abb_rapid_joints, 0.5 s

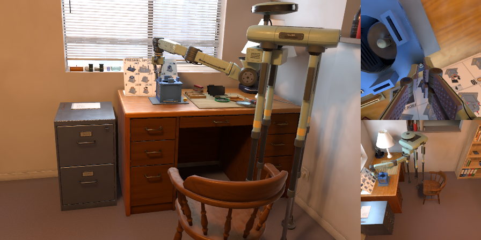R joints -16 107 99 44 72 96 -133, 899 -77 167, 0 0 -100, 96 26 0, 8. Torso joints 604. Base. Camera -252 1900 576, 41 -86 -31, -89 -45 5
MoveAbsJ [-15.8,107.2,99.2,44.1,71.6,96.1,-133.3], vmax, fine, tool0;
g_MoveTo 7.6;
Set_torso [603.7];
Set_base [0.0,0.0,0.0];

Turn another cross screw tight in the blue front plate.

MoveAbsJ [-17.6,105.9,95.3,47.2,74.9,97.3,-67.6], vmax, fine, tool0;
g_MoveTo 0.0;
Set_base [0.1,0.0,0.0];
